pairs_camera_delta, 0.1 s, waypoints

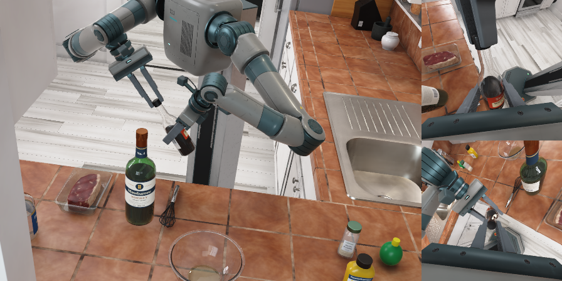R -173 -125 1488, 49 78 39, -86 51 6, 24. L -127 -21 1550, -52 50 69, 37 -59 72, 56. Camera 1005, 10 -83 -54

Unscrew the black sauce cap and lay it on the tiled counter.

R: position x=-4 y=-5 z=-2 rotation rx=-2.1 ry=-3.0 rz=-1.9 grip=-10 | L: position x=+0 y=-2 z=-1 rotation rx=-0.4 ry=-0.6 rz=-0.4 grip=-10
